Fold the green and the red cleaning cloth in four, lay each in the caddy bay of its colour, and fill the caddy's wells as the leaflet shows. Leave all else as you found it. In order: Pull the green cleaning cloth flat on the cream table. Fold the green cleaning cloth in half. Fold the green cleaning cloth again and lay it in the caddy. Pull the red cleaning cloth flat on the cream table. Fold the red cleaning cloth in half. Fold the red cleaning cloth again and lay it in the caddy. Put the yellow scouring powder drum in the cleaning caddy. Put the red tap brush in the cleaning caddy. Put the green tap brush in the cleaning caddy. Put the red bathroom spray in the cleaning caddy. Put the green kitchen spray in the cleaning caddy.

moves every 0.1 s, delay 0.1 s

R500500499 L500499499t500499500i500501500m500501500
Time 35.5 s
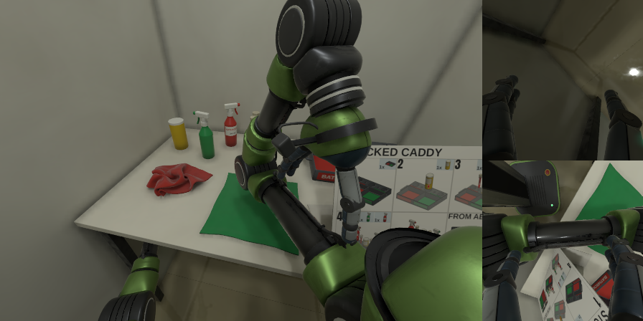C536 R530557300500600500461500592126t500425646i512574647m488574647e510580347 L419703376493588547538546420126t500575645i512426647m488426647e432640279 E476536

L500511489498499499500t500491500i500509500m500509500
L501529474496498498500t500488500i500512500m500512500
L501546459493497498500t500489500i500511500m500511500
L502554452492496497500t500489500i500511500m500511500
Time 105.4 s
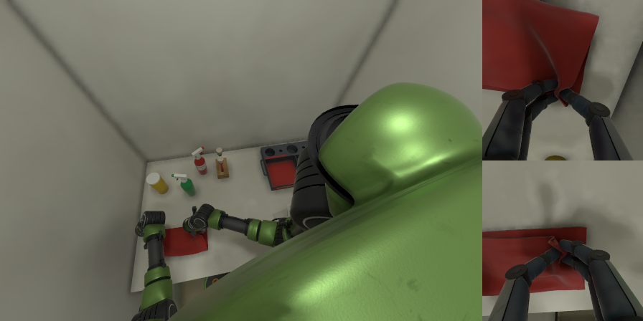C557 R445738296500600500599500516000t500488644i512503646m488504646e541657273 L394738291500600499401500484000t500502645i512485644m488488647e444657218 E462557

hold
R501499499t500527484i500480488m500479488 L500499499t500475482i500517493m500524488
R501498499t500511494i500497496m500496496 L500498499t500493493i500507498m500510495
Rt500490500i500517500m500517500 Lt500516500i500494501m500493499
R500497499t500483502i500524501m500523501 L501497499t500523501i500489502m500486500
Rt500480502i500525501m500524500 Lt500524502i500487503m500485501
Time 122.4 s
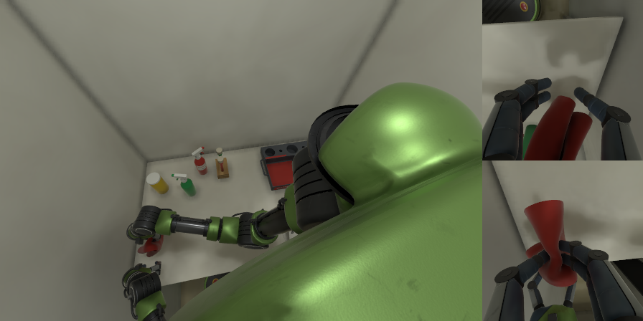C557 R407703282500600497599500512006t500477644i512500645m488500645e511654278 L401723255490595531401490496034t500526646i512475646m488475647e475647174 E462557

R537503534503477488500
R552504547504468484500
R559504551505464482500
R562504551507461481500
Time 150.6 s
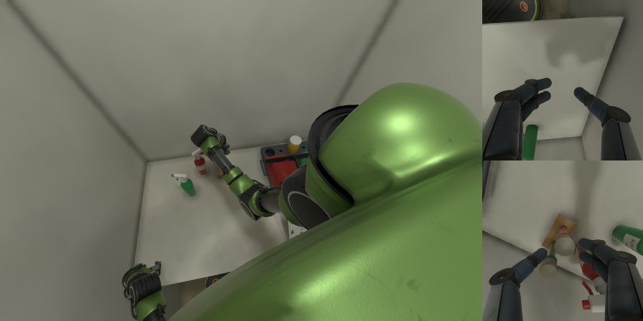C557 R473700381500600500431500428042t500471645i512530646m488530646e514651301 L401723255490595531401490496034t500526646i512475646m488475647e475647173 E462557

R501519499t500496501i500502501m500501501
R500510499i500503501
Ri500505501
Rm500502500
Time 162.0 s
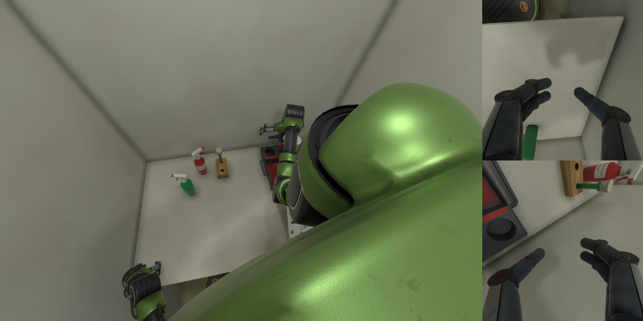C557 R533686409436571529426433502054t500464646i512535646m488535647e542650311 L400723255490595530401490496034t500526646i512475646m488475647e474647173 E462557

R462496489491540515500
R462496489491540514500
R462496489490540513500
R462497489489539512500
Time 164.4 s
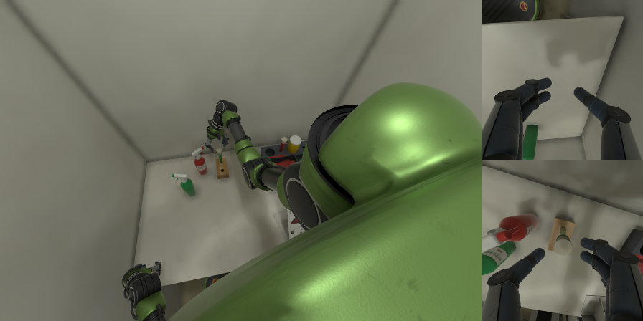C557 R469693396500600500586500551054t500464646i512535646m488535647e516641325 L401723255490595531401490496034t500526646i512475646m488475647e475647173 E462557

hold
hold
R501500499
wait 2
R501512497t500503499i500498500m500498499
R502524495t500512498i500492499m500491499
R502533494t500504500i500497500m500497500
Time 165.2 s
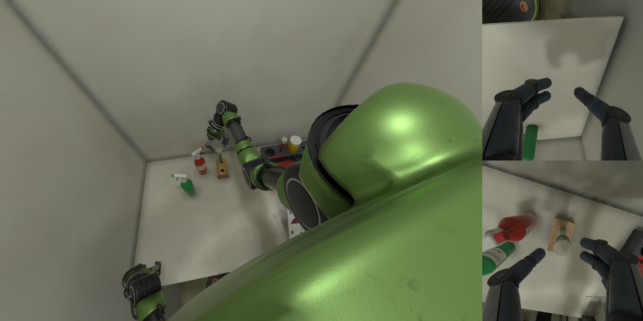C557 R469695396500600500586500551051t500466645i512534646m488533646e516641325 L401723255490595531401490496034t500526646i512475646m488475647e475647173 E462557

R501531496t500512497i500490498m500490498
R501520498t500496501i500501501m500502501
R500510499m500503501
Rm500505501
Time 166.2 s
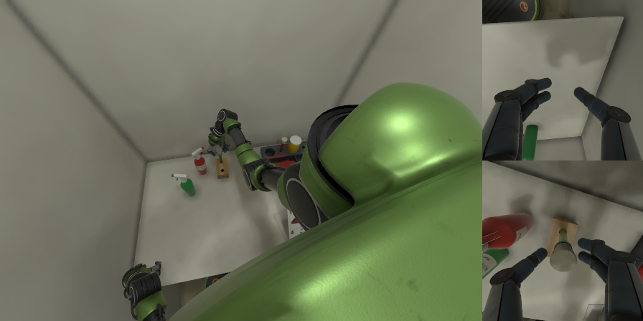C557 R469705395500600500586500551043t500470646i512529647m488529647e516641324 L401723255490595530401490496034t500526646i512475646m488475647e475647173 E462557

Rt500506500i500495500m500495500
Rt500506500i500495500m500495500
Rt500506500i500495500m500495500
Rt500506500i500495500m500495500
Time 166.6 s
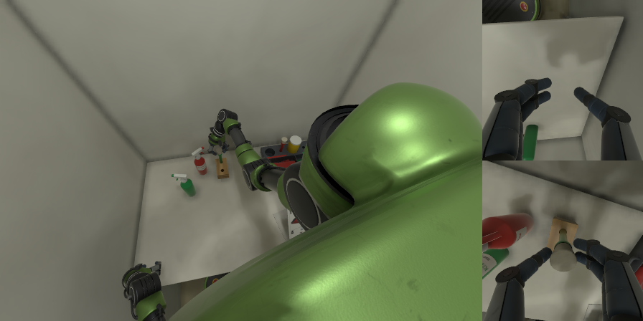C557 R469705395500600500586500551031t500476646i512524647m488524647e516641324 L401723255490595530401490496034t500526646i512475646m488475647e475647173 E462557

Rt500506500i500495500m500495500
Rt500503500i500495500m500495500
Rt500506498i500496499m500495499
Rt500519492i500486495m500486495
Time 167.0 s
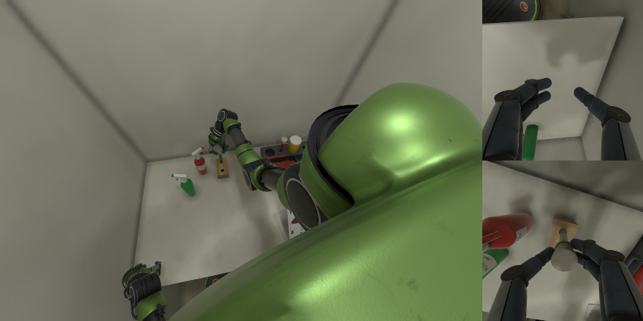C557 R469705395500600500586500551023t500480646i512519647m488520647e516641324 L401723255490595530401490496034t500526646i512475646m488475647e475647173 E462557

Rt500530484i500478490m500477490
R501490499t500532482i500475489m500474488
R501475499i500474489m500473488
R501460499
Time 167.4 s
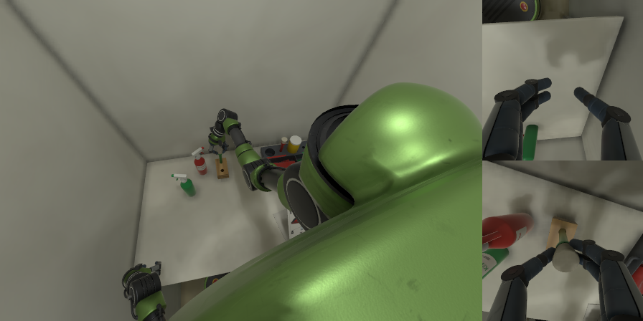C558 R469703395500600500586500551019t500483644i512518646m488519647e516642324 L401723255490595530401490496034t500526646i512475646m488475647e475647173 E462557

R502453498
R514456499500505500500
R534467499500513498500
R555478500500521496500
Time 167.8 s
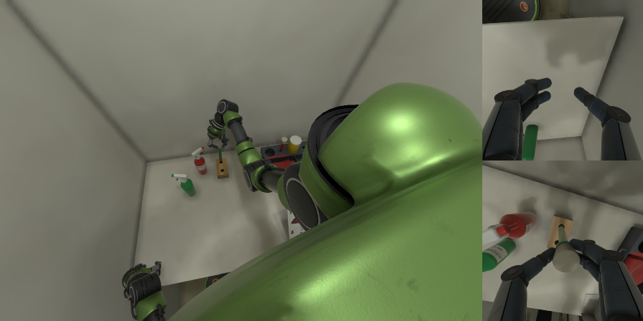C557 R473689395500600500588499547019t500484644i512518646m488520647e518643323 L401723255490595530401490496034t500526646i512475646m488475647e475647173 E462557

R570487500500526495500
R577490501500528495500
R580493501500529495500
R580493501500529495500
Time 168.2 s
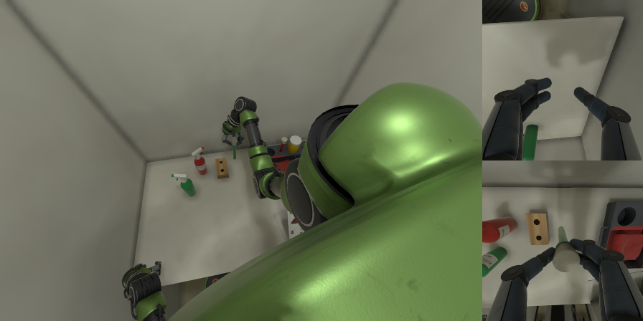C557 R493685395505600500597495522019t500484644i512518646m488520647e525647318 L401723255490595531401490496034t500526646i512475646m488475647e475647173 E462557

R580494500500529494500
R580495501500528495500
R580496502500528495500
R580497503500528495500
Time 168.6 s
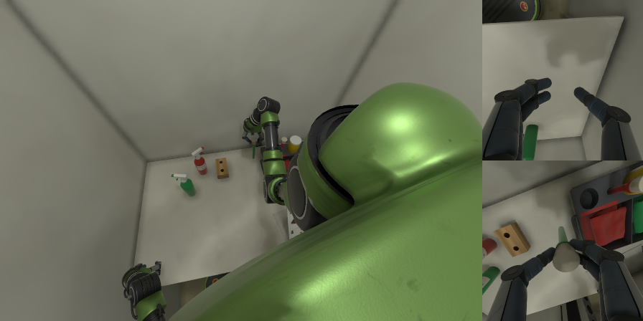C557 R523683396510599497598490485019t500484644i512518646m488520647e535650312 L401723255490595531401490496034t500526646i512475646m488475647e475647173 E462557

R580497503500527495500
R580498505500527496500
R580498506500527497500
R580500509501527497500
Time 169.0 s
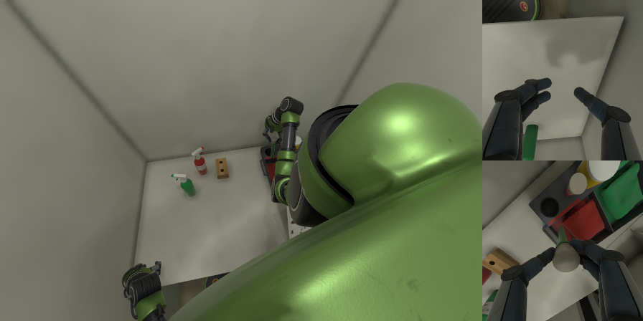C557 R550683398512599493588486455019t500484644i512518646m488520647e543649313 L400723255490595531401490496034t500526646i512475646m488475647e474647173 E462557

R580501511501528498500t500529484i500474488m500472487
R579501515502528498500
R577502519503529499500
R574503526504530501500
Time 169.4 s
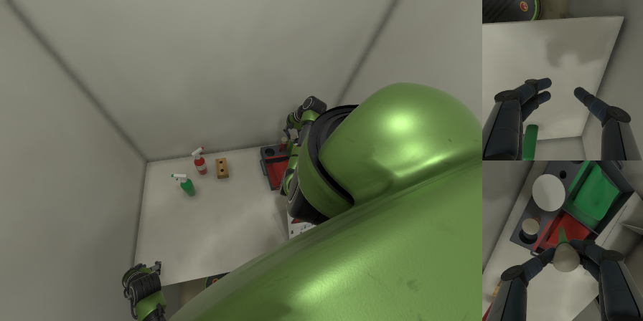C557 R576684402511599490569485429019t500483644i512518646m488519647e552646317 L400723255490595531401490496034t500526646i512475646m488475647e474647173 E462557

R571504534506531503500
R563505541508531504500
R551507547510531505500
R535511542510525505500
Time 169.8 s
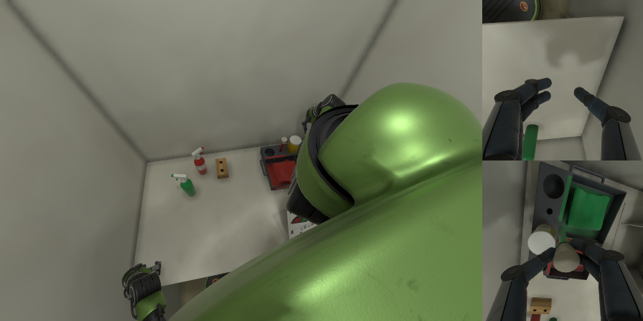C558 R597686415503600494541493409019t500483644i512518646m488519647e562637326 L400723255490595531401490496034t500526646i512475646m488475647e474647173 E462557

R520517529507516503500
R508517514
R501512504502503500500
hold
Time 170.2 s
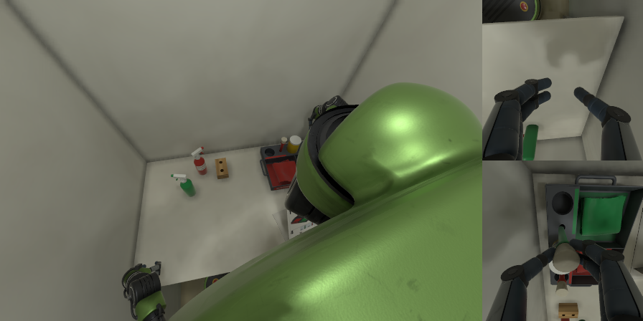C558 R603692422499600499527499404019t500484644i512518646m488519647e566633330 L400723255490595530401490496034t500526646i512475646m488475647e474647173 E462557

hold
hold
hold
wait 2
R499498499
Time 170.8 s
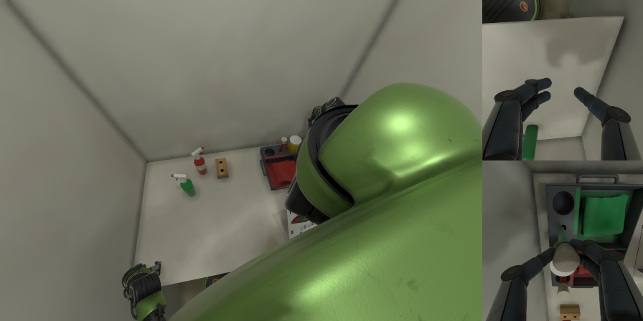C558 R603692423500600500527500404019t500483644i512518646m488519647e566633330 L400723255490595530401490496034t500526646i512475646m488475647e474647173 E462557

Rt500529485
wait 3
R499499499498500499500
R499500499496500497500
R499502500
R499504500
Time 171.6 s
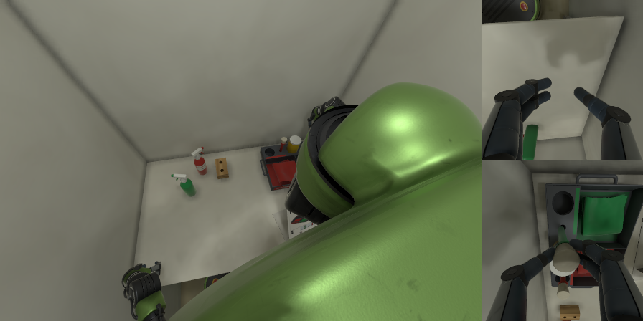C558 R602692423501600498527498404019t500483644i512518646m488519647e565633331 L400723255490595530401490496034t500526646i512475646m488475647e474647173 E462557

R500506499
R500506498
R500506498
R500505498
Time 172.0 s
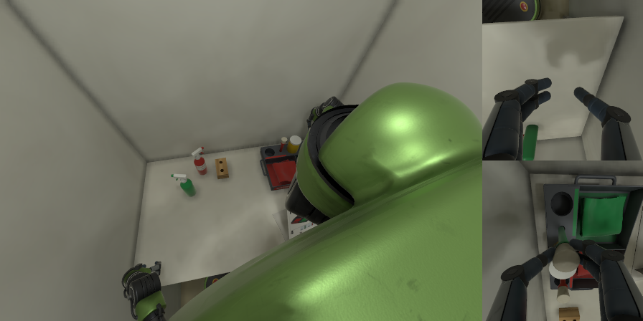C558 R602694423502600496527496404019t500483644i512518646m488519647e565632332 L400723255490595530401490496034t500526646i512475646m488475647e474647173 E462557

hold
hold
hold
R500508499
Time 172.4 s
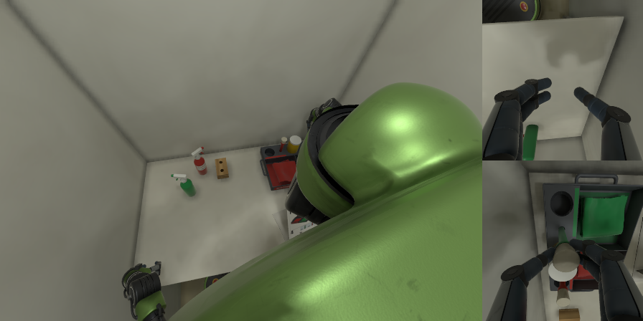C558 R602696423502600496527496404019t500483644i512518646m488519647e565632332 L400723255490595530401490496034t500526646i512475646m488475647e474647173 E462557

R500517499
R500524498t500528486i500473487m500472486
R500524498
R500520498
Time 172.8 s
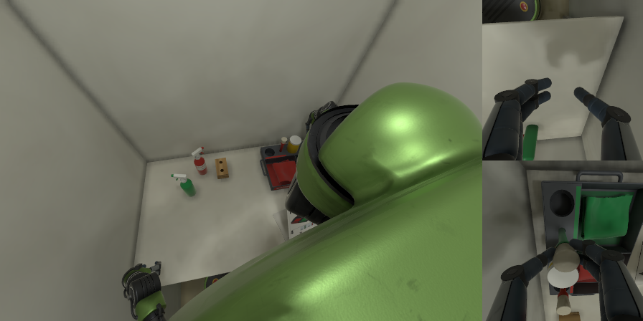C558 R602702423502600496527496404019t500483644i512518646m488519646e566631333 L400723255490595530401490496034t500526646i512475646m488475647e474647173 E462557

R499515498500500500500
R499508499
hold
R500500499
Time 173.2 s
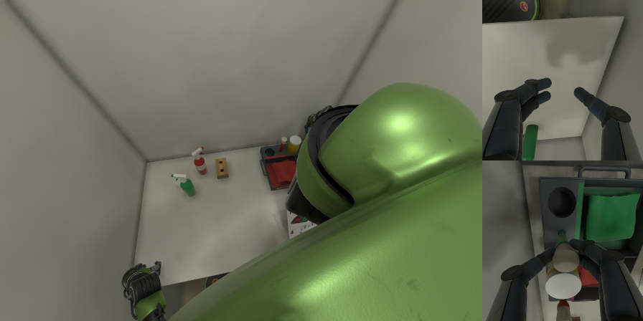C558 R602707423502600496527495404019t500483644i512518646m488519646e566630334 L400723255490595530401490496034t500526646i512475646m488475647e474647173 E462557

R500499498
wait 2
Rt500515494i500486495m500485494
Rt500501500i500499500m500499500
Rt500499500i500501500m500501500
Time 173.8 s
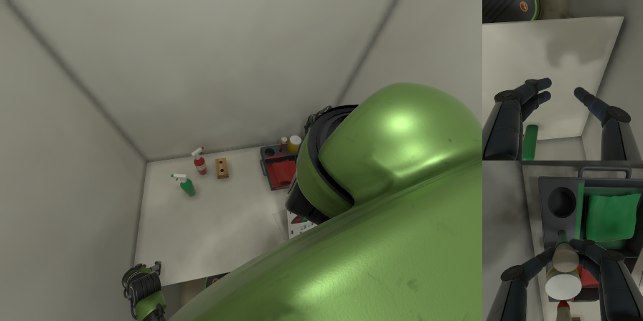C558 R602707423502600496527495404020t500482645i512518646m488519646e566630334 L400723255490595530401490496034t500526646i512475646m488475647e474647173 E462557

Rt500498500i500503500m500502500
Rt500497500i500503500m500503500
Rt500492500i500508500m500507500
Rt500488500i500511500m500511500
Rt500491500i500508500m500507500
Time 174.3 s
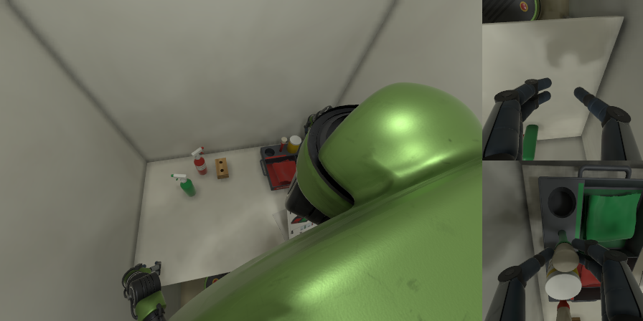C558 R602707423502600496527495404033t500475645i512525647m488526647e566630334 L400723255490595530401490496034t500526646i512475646m488475647e474647173 E462557

Ri500504500
hold
hold
hold
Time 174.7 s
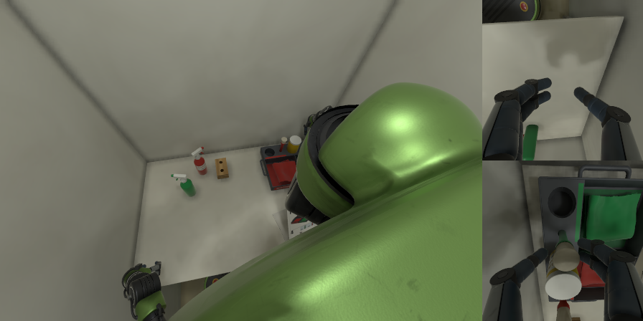C558 R602707423502600496527495404046t500469645i512531647m488531647e566630334 L400723255490595530401490496034t500526646i512475646m488475647e474647173 E462557

R498481499t500494500i500505500m500505500
R494465498500499500500
R479459495500496500500
R462466490500494500500
R443478485500491500500
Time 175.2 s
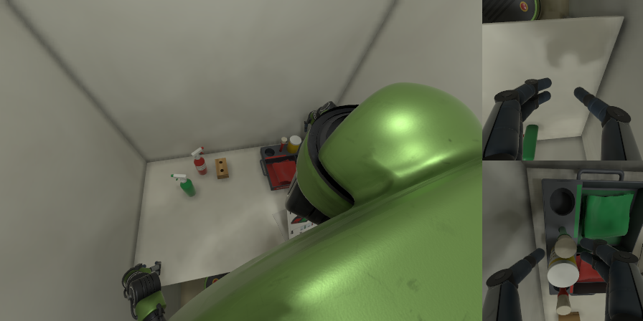C558 R600699423502600496528496404055t500463645i512535647m488535647e564633331 L400723255489595530401490496034t500526646i512475646m488475647e474647173 E462557

R431485483500489500500
R424489482500488501500
R422491481500487501500
R422491481500487501500
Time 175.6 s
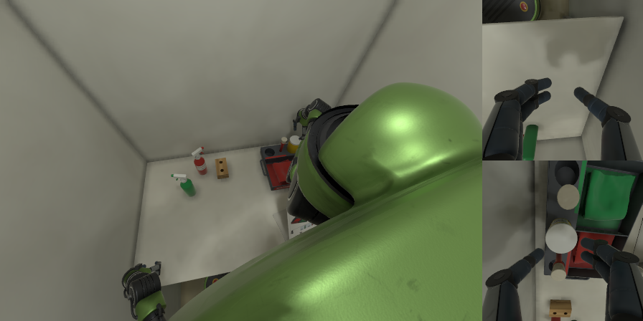C557 R577692418503600497540496408056t500463645i512535647m488535647e551644321 L400723255490595530401490496034t500526646i512475646m488475647e474647173 E462557

R422492481500487501500
R423491481500488501500
R423491481500488501500
R422491481500488501500
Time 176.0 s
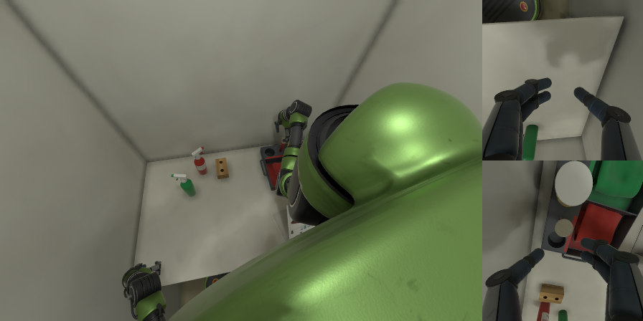C557 R551690412503600498553496415056t500463645i512535647m488535647e542649314 L400723255489595530401490496034t500526646i512475646m488475647e474647173 E462557

R422492481500487501500
R422492480500487501500
R423492481500487502500
R423492481500488502500
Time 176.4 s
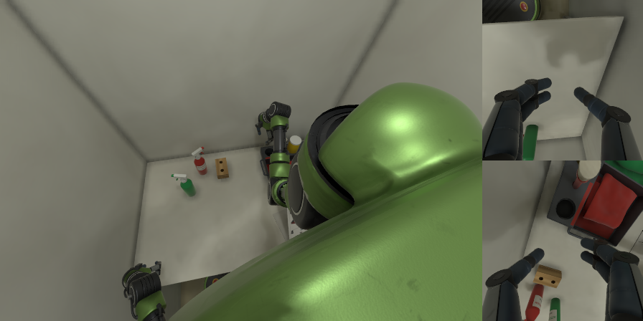C557 R526687406503600498565497424056t500463645i512535647m488535647e534651309 L401723255490595530401490496034t500526646i512475646m488475647e474647173 E462557

R423491481500488502500
R423491481501488501500
R423491481501487501500
R423492481500487501500
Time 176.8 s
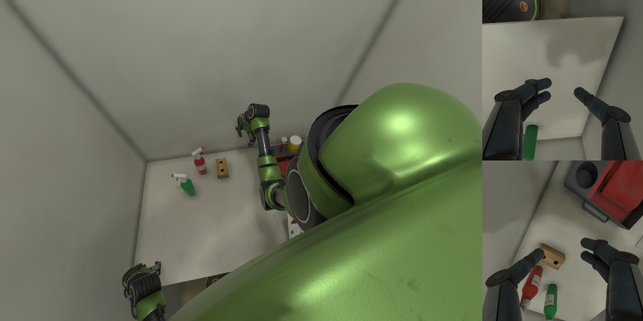C557 R503685401502600499574498432056t500463645i512535647m488535647e530651308 L401723255490595530401490496034t500526646i512475646m488475647e474647173 E462557

R423492481500487501500
R423492481500488502500
R423492481500488502500
R423492481500488502500
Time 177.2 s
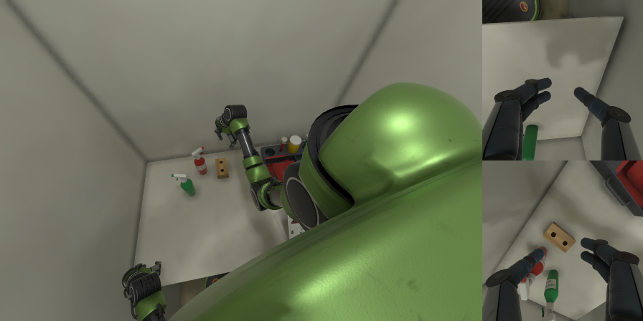C557 R475683395502600500584498445056t500463645i512535647m488535647e520650309 L401723255490595530401490496034t500526646i512475646m488475647e475647173 E462557

R424492481500488501500
R425494481500488501500
R430496483500488501500
R448506487
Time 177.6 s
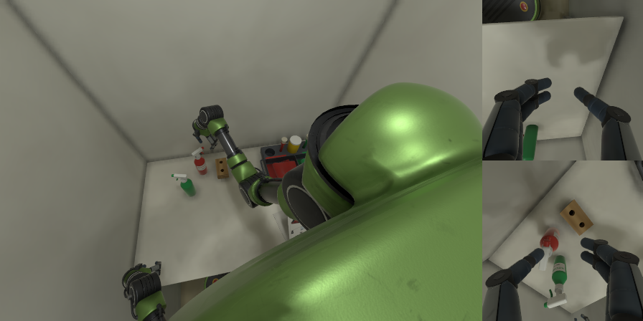C557 R449680389501600500590499457056t500463645i512535647m488535647e510646313 L401723255490595530401490496034t500526646i512475646m488475647e475647173 E462557

R470514492500495501500
R488515496
R498509498
hold
